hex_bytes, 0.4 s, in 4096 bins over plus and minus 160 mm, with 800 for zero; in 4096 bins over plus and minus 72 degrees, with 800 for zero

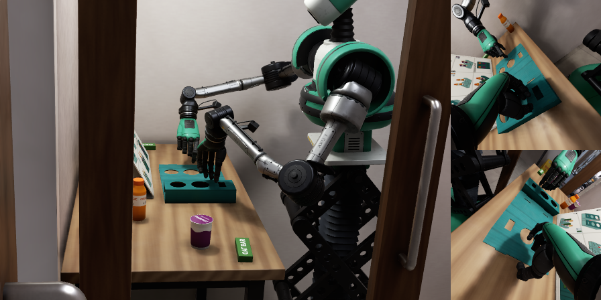R -71 668 2071, 1 100 1, 13 1 -99, 37, tips 15 11 116, 15 83 116, 6 43 74, -10 40 66, -21 39 59. L 10 625 1778, 0 100 -9, 14 -9 -99, 14, tips 15 -32 124, 21 -61 125, 4 -62 125, -12 -62 121, -28 -65 109. Base. Camera 699, 2 29 96, 100 -6 0

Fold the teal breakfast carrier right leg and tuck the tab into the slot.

79883F8967F37FC7E39B48048037E780080080080080080F8008008008008008007FB8048518008017F2D85800800800800800800800800800800800800800800800800800800
